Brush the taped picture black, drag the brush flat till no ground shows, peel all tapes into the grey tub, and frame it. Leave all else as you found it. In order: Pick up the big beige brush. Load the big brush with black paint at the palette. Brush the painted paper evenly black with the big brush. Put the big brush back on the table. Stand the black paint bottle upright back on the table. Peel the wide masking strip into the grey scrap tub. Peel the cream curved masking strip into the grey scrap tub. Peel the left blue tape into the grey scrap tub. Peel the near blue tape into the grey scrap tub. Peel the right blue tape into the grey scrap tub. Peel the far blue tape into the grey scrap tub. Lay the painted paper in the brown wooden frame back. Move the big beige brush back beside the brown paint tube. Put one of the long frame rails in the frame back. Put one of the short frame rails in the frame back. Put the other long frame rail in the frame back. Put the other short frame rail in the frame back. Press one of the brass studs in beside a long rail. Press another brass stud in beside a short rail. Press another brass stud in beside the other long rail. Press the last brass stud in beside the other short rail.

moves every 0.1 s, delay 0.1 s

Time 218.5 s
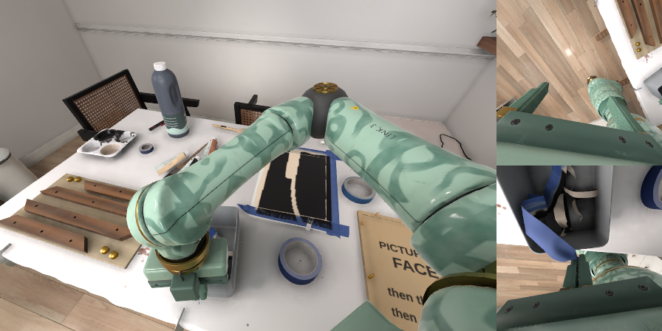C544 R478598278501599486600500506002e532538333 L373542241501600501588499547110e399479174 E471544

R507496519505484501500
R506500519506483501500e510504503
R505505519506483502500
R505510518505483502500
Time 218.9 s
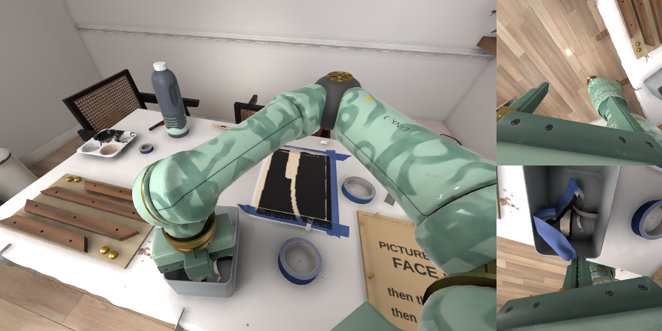C544 R481595286502600494596500529002e537536334 L373542241501600501588499547110e399479174 E471544

R503519515503485501500
R500529512502487500500
R498534509501488500500
R498532507501490501522
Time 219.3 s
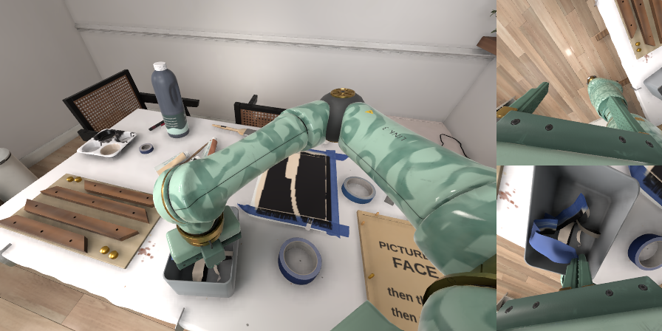C544 R482604293501600499586500551002e541544334 L373542241501600501588499547110e399479174 E471544

R499519504501494501500
hold
hold
hold
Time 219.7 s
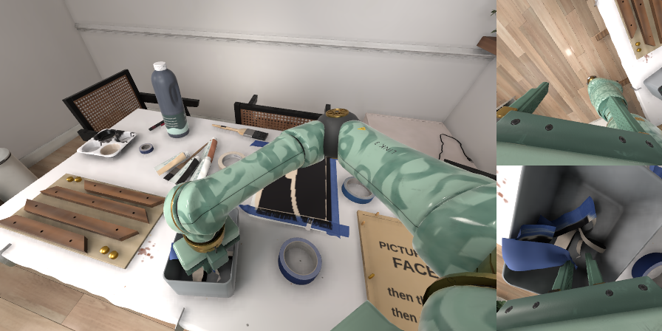C544 R481613295501600500581499559024e542551333 L373542241501600501588499547110e399479174 E471544

hold
R501497500
R501480501500501500500e500489502
R501463502500502500500
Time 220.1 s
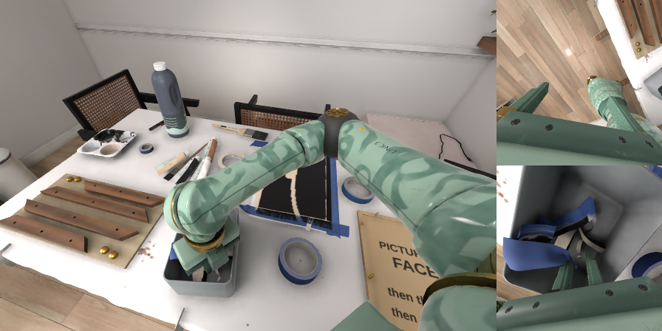C544 R481612295501600500581500559024e542551333 L373542241501600501588499547110e399479174 E471544

R501455502500503500500
R502455502500503500500
R503453503500504500500
R505452505499505499500e508462500
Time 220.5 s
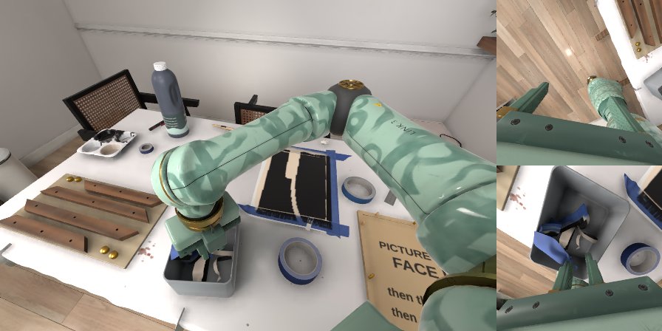C544 R482594296500600500583500556024e543537335 L373542241501600501588499547110e399479174 E471544

R507451505499506499500e511464498
R507455504500507500500e511465496
R505472502
hold
